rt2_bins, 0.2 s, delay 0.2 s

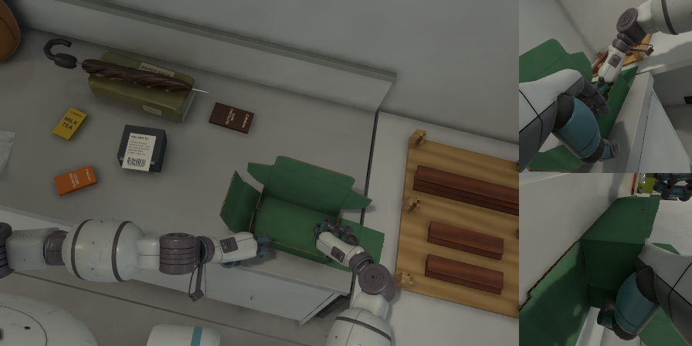R 518 -536 35, 84 -16 -51, 19 98 -1, 0, tips 24 45 132, 28 64 134, 8 57 78. L 379 -293 93, 13 -28 -95, -41 86 -31, 50, tips 21 -23 153, 30 -93 154, 6 -93 155. Base. Camera 31 -229 1342, 43 -5 -90, 7 -99 9

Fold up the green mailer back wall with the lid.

0 128 128 128 128 128 128 255 128 128 128 128 128 128 128 128 128 141 163 134 122 124 122 147 128 128 128 128 128 128 128 128 128 128 128 128
